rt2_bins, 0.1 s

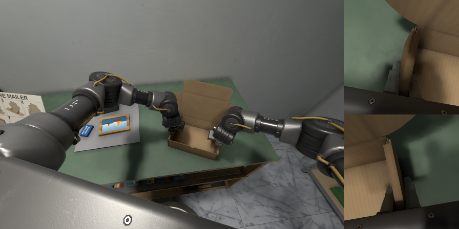R 542 -122 821, 39 -7 -92, -6 -100 5, 12. L 558 119 825, 40 1 -92, -5 -100 -3, 10. Base. Head 15 52. Camera 120 20 1514, 60 16 -79, 26 -97 0

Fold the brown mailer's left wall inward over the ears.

0 128 128 128 128 128 128 232 128 128 125 128 128 128 239 128 128 128 128 128
